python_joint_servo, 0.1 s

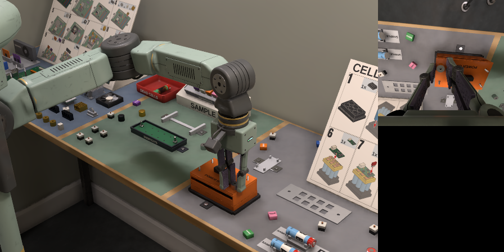R joints 25 97 82 91 83 97 78, 408 -516 73, 0 0 -100, 25 97 0, 24. Torso joints 563. Base. Camera -648 -953 856, 78 40 -49, 43 -90 -5
arm.servo_j([0.432, 1.686, 1.439, 1.585, 1.454, 1.699, 1.363])
arm.gripper.move(0.024)
torso.move(0.563)
base.move(0.000, 0.000, 0.000)

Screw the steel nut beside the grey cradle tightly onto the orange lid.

arm.servo_j([0.431, 1.703, 1.454, 1.585, 1.438, 1.685, 0.850])
